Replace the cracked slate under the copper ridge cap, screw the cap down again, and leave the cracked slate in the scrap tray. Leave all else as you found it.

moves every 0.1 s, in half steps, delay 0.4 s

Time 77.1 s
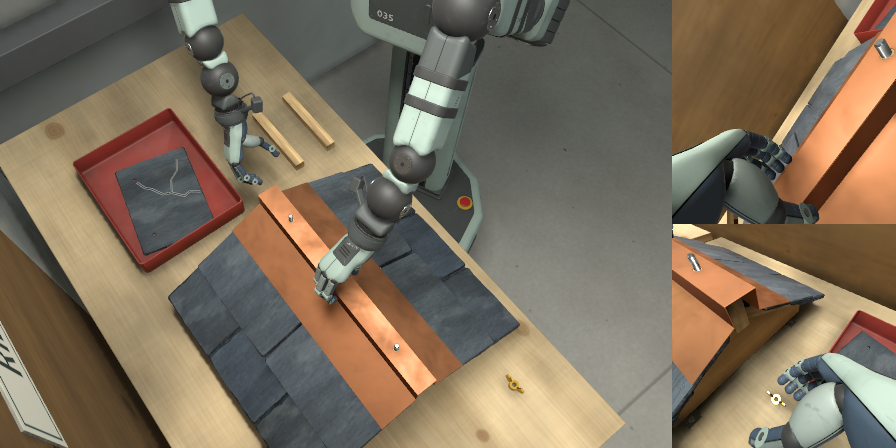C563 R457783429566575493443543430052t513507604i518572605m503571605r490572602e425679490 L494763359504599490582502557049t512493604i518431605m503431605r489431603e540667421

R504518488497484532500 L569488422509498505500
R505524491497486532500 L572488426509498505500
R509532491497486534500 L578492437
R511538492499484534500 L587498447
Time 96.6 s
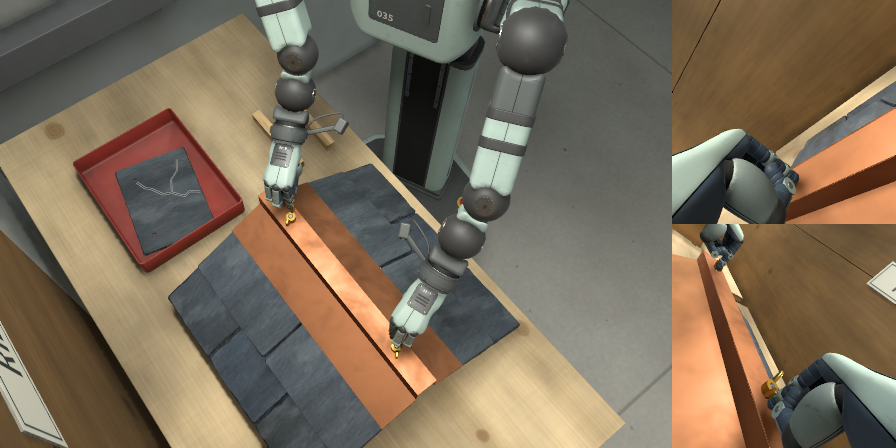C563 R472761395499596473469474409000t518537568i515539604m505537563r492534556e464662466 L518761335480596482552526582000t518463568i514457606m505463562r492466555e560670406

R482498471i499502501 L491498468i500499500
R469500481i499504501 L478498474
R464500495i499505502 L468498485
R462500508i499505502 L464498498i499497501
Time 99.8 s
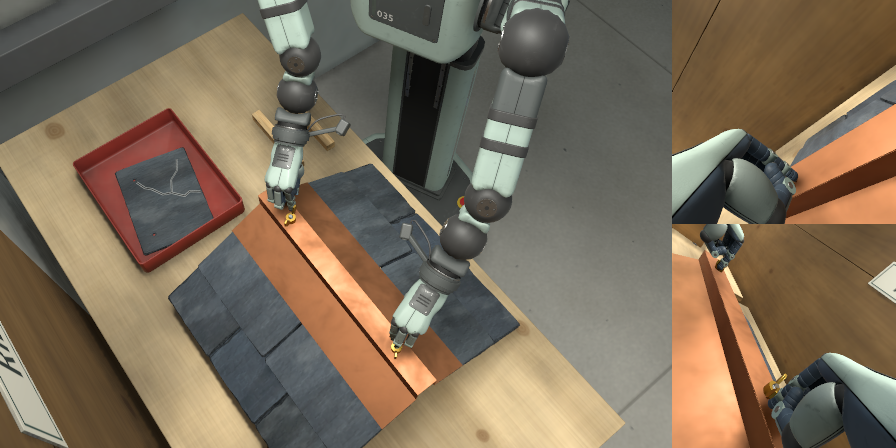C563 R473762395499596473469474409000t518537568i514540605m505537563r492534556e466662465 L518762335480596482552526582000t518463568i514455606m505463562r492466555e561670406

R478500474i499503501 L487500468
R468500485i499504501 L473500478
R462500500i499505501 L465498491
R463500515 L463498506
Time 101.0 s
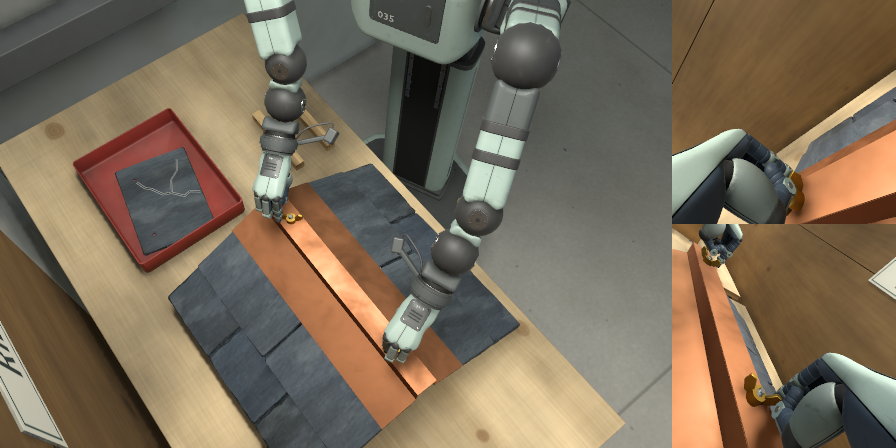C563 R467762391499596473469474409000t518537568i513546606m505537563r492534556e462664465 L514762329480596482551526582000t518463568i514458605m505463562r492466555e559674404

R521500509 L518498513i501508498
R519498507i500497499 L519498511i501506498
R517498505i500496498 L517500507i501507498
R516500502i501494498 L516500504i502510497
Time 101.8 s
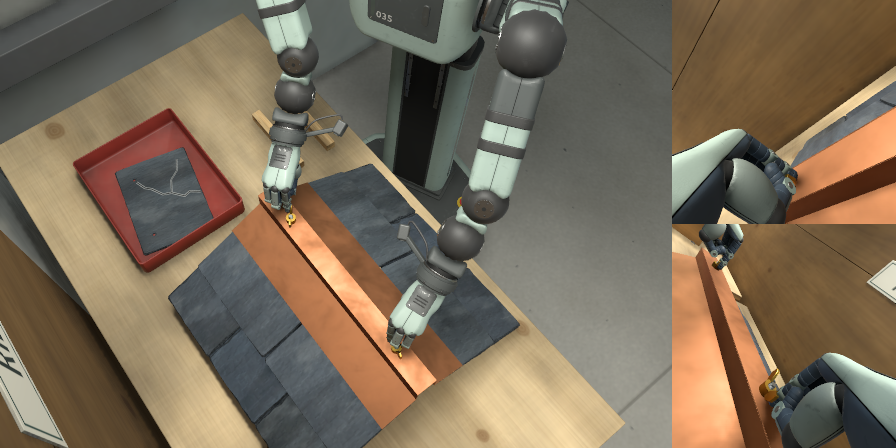C563 R470762395498596473469474409000t518537568i514543605m505537563r492534556e466662465 L516762334480596482552526581000t518463568i513453607m505463562r492466555e561670406

Ri501493498 Li502514495
hold
Li503515495
Ri501492497
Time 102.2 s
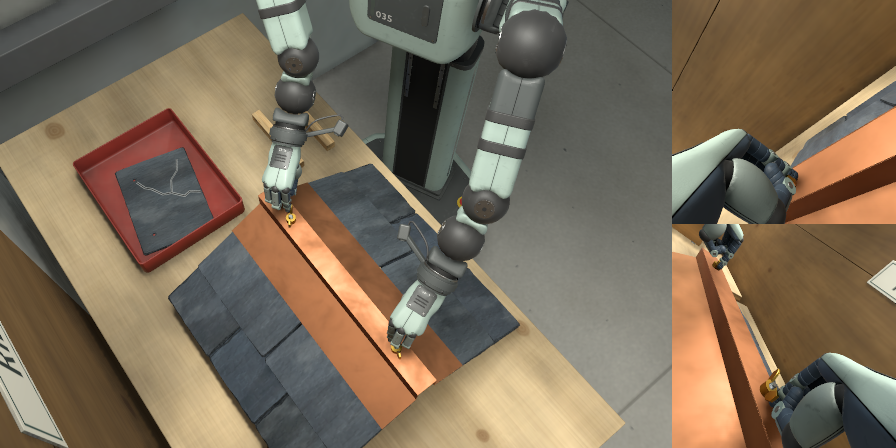C563 R470762395498596473469474409000t518537568i514543605m505537563r492534556e466662465 L516762334480596482552526581000t518463568i513454606m505463562r492466555e561670406

Ri501492497
Ri501491497 Li498511495
hold
R502498500i502490496 L499496494
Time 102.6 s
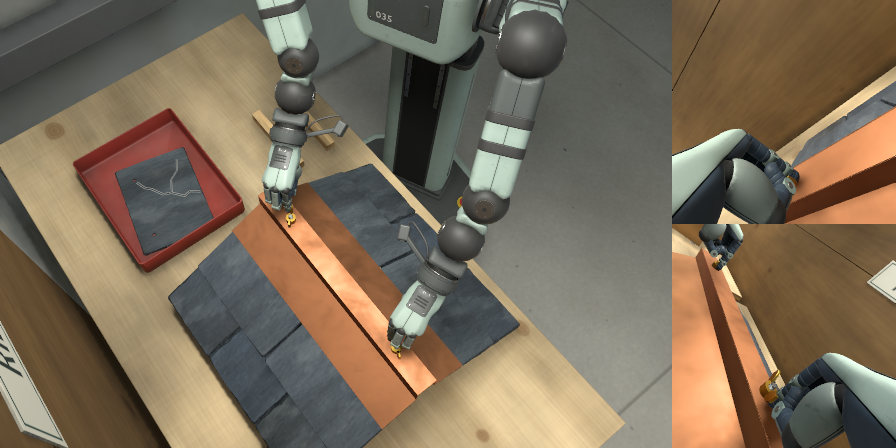C563 R470762395498596473469474409000t518537568i514542605m505537563r492534556e466662465 L516762334480596482552526581000t518463568i517458606m505463562r492466555e561670406

R486496498 L481494489i500506497
R483478495 L480476487i500504498
R487458492 L488454484i500501500
R503444507i500501501 L508440499i500502499
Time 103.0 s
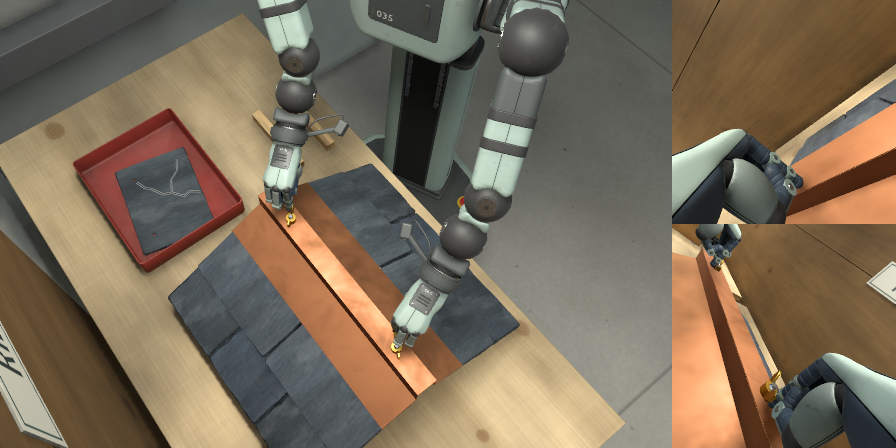C563 R471762395498596473469474409000t518537568i514540605m505537563r492534556e466662465 L517762335480596482552526582000t518464568i517467602m505463562r492466555e561670406

R520438527i499503501e511462544 L526438526i499500500
R530434541i499503501e516458551 L538434540i498495502
R532434543e520460554 L540432543i499497501
R528436543 L536434540i499496502
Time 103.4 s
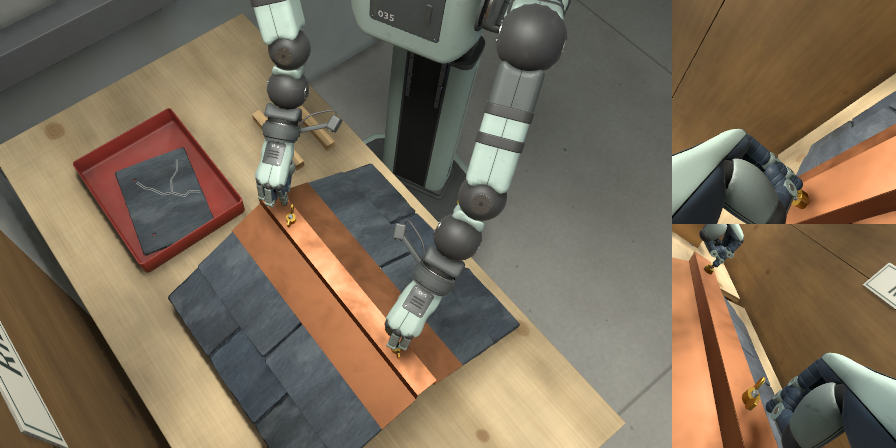C563 R468756394499596473469474408000t518536568i516535603m505537563r492534556e463660468 L514756332480596482552526582000t518465568i516467602m505463562r492466555e560669407

R526440538e513470559 L535438538
R518458527e502482539 L522458526i499497501
R506482513e496494514 L508482511
Re496502499
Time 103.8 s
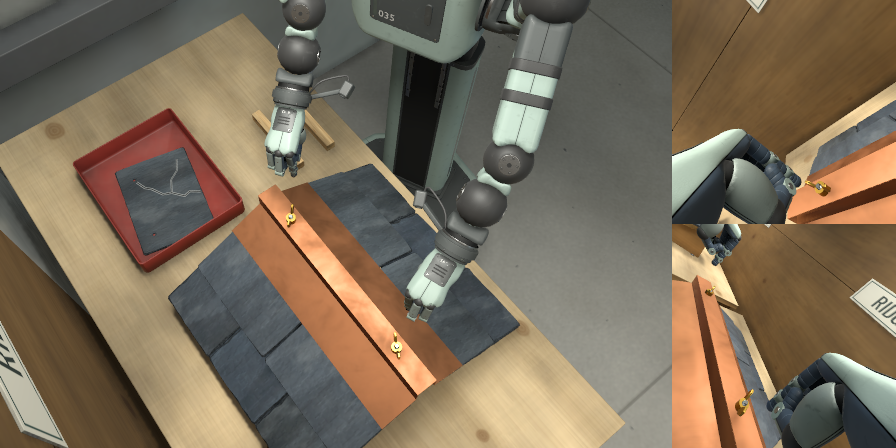C563 R474741402499596473469474409000t518536568i515537603m505537563r492534556e467650480 L522741340480596482551526582000t518463568i515463603m505463562r492466555e566658416

hold
hold
hold
hold
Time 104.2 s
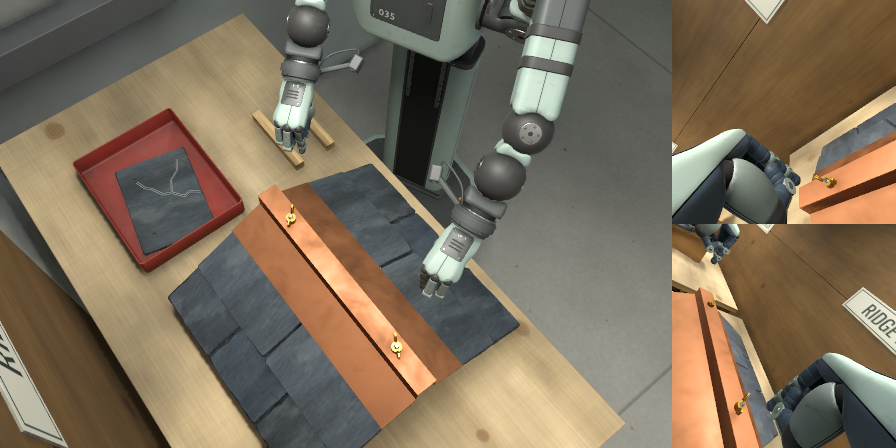C563 R477734406499596473469474409000t518536568i515537603m505537563r492534556e469646489 L526734344480596482552526582000t518463568i515461604m505463562r492466555e571651423

R501496504 L501496506
hold
R500498502
hold
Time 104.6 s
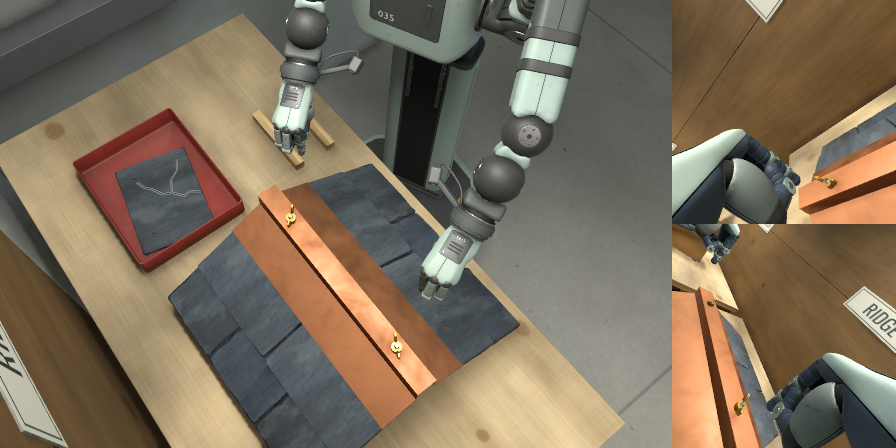C563 R477734406499596473469474409000t518536568i515537603m505537563r492534556e469646489 L526734344480596482552526582000t518463568i515461604m505463562r492466555e571651424

hold
Ri499505502
Rt499501509i498514504m500500505r500500501
Rt498492526i497529505m499505522r500499515
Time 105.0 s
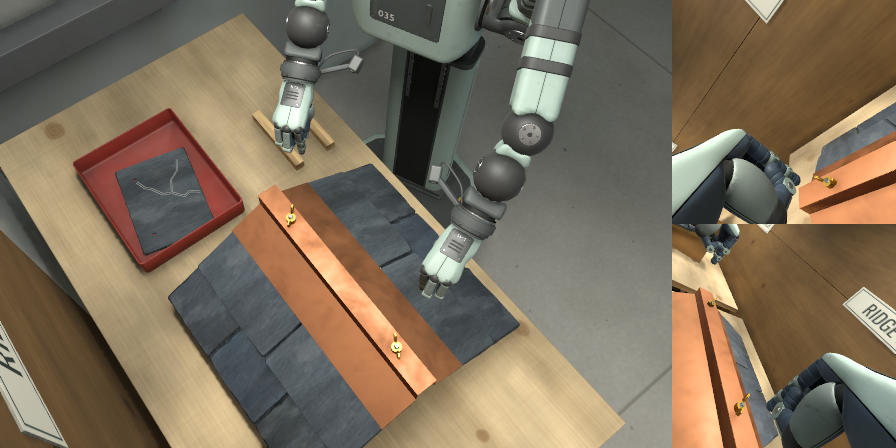C563 R477734406499596473469474409000t518536568i515537603m505537563r492534556e469646490 L526734344480596482552526582000t518463568i515461604m505463562r492466555e571651424

Rt496470535i501537502m498527538r499513537
Rt496456526i504538497m498547535r498539544
Rt497461511i502523497m499543520r498551530
Rt499478500i503514496m500528505r499540510
Rt499491498m500513500r500523500
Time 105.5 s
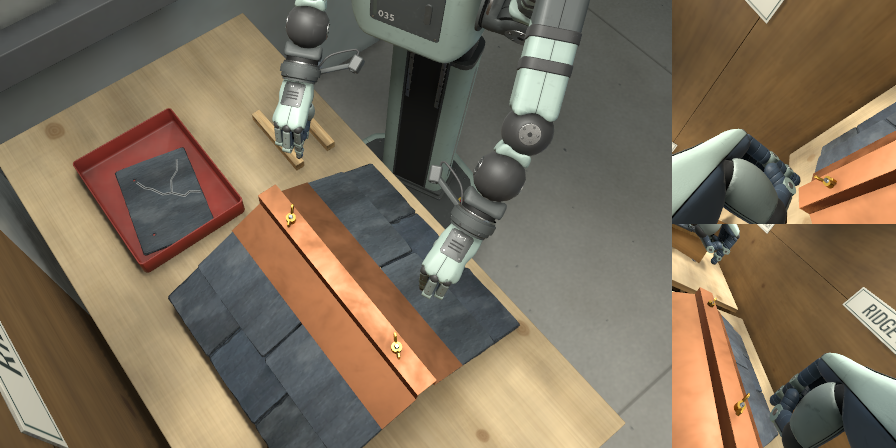C563 R477734406499596473469474409000t517536578i513550607m505536570r492533560e469646490 L526734344480596482552526582000t518463568i515461604m505463562r492466555e571651424

Rr500511498
Rr500506499
hold
Li500498500
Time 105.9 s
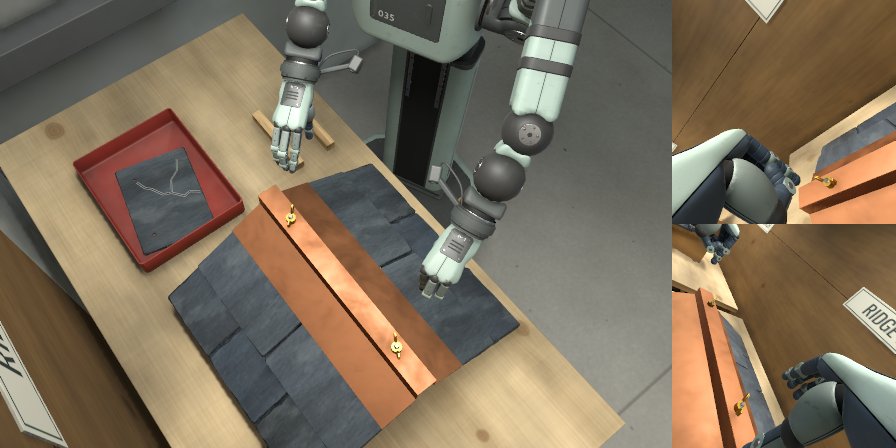C563 R477734406499596473469474409079t513493604i516584606m503583606r489579604e469646490 L526734344480596482552526582000t518463568i515461604m505463562r492466555e571651424

Lt499500510i499489503m500500506r500500502
Lt498509526i498476504m499495522r500501515
Lt496530535i501463502m498474538r498485539
Lt496544526i502465499m498454535r497455544
Lt497538511i504471496m499457520r498450531
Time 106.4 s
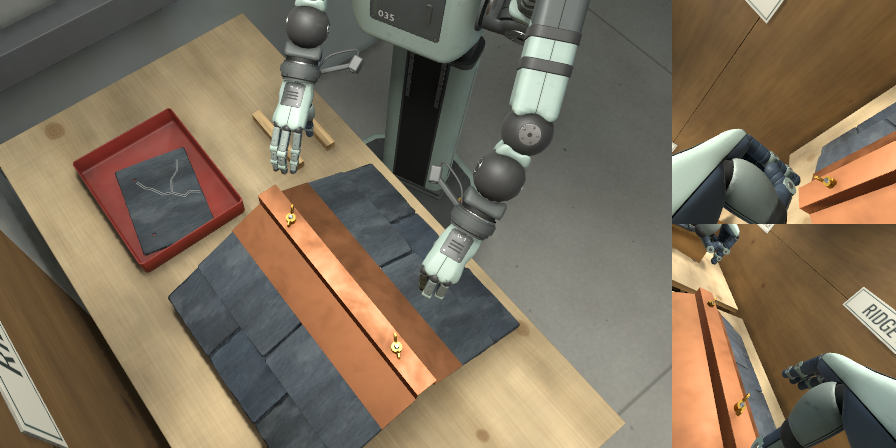C563 R477734406499596473469474409081t512489603i517585605m503589605r489590602e469646490 L526734344480596482552526582000t518463568i515461604m505463562r492466555e571651424

Lm501471505r500462509
Lt500509498m501486500r501480499
Lt500504499i501497499r500490498
hold
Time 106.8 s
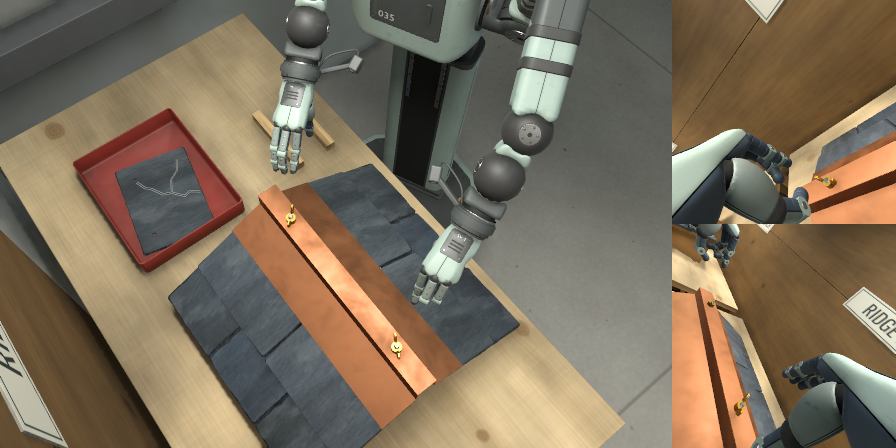C563 R477734406499596473469474409081t512489603i517585605m503589605r489590602e469646490 L526734344480596482552526582040t514488604i515429608m503441600r490453594e571651424

hold
hold
hold
hold
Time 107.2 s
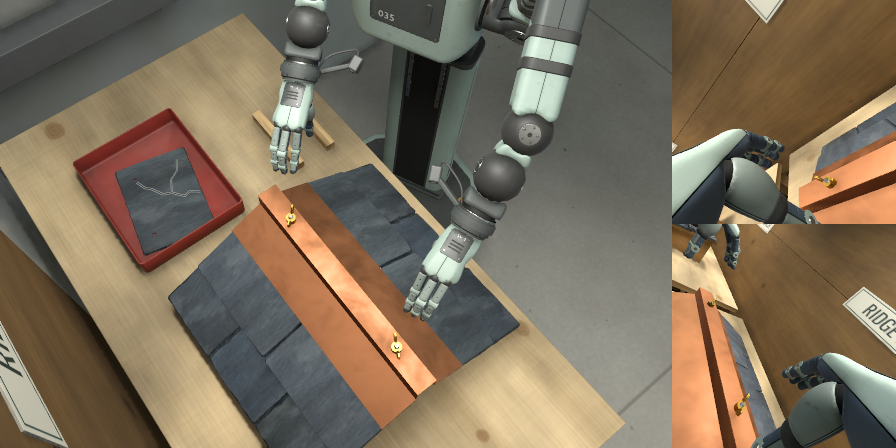C563 R477734406499596473469474409081t512489603i517585605m503589605r489590602e469646490 L526734344480596482552526582081t513510603i517411604m504411606r490412603e571651424

hold
hold
hold
hold
